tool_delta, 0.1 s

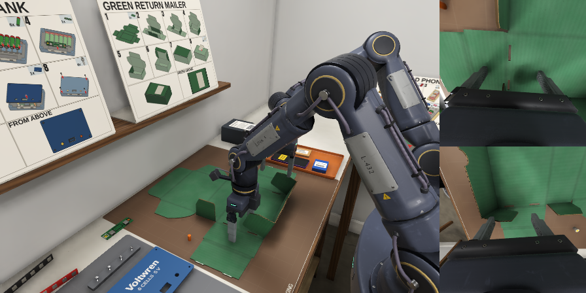R 188 504 835, 1 100 -1, -89 1 46, 80. L 66 578 655, 0 100 0, 50 0 87, 110. Base. Camera 593, 0 45 89, 100 0 0

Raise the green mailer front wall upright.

R501526508499500501499 L498500513500499501501 B500500500
